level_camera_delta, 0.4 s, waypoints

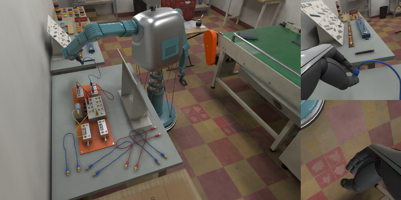R 408 1352 1772, 60 70 -39, -38 67 64, 25, tips 15 27 124, 21 67 125, 4 67 126. L -531 850 1394, 39 87 30, 59 1 -81, 2, tips 13 -35 124, 16 -59 125, 7 -45 64. Base. Camera 1795, 1 67 75, 100 -2 0

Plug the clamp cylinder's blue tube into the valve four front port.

R500500500500500500501t500500500i500500500m500500499 L534499590513521476498t502494498i501506498m500500499
